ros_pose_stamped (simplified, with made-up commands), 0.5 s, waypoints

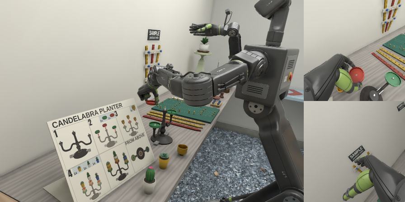R 505 -121 570, 62 75 -23, 78 -61 13, 96, tips 15 -12 123, 21 106 124, 4 106 125, -13 107 122, -28 104 102. L 449 299 200, 2 -44 -90, -100 -4 0, 33, tips 15 -14 124, 16 -78 126, 6 -45 63, -10 -43 56, -22 -42 51. Base. Camera -260 1169 545, 60 -74 -29, -76 -65 9
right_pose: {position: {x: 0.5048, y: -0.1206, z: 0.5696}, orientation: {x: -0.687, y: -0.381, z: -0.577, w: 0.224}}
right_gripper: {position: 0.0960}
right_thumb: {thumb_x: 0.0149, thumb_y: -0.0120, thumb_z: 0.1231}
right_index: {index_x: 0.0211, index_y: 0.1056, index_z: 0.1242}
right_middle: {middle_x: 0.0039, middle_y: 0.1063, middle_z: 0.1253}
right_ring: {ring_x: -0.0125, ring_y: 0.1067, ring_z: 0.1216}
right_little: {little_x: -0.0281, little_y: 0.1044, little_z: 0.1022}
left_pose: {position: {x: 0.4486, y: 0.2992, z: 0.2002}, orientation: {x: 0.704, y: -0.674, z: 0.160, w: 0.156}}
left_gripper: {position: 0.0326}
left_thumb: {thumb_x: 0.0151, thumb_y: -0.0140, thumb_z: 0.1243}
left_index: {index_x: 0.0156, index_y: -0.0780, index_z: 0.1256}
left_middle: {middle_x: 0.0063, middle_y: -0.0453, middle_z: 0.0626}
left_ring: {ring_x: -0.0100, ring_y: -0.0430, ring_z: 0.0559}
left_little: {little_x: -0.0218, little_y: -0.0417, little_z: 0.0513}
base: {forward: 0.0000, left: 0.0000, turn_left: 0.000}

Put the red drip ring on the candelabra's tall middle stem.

right_pose: {position: {x: 0.5047, y: -0.1213, z: 0.5696}, orientation: {x: -0.687, y: -0.381, z: -0.577, w: 0.224}}
left_pose: {position: {x: 0.3857, y: 0.3152, z: 0.2098}, orientation: {x: 0.675, y: -0.702, z: 0.155, w: 0.164}}
left_gripper: {position: 0.0174}
left_thumb: {thumb_x: 0.0166, thumb_y: -0.0297, thumb_z: 0.1224}
left_index: {index_x: 0.0169, index_y: -0.0629, index_z: 0.1233}
left_middle: {middle_x: 0.0063, middle_y: -0.0450, middle_z: 0.0625}
left_ring: {ring_x: -0.0102, ring_y: -0.0432, ring_z: 0.0557}
left_little: {little_x: -0.0212, little_y: -0.0409, little_z: 0.0520}
base: {forward: -0.0001, left: 0.0001, turn_left: 0.000}
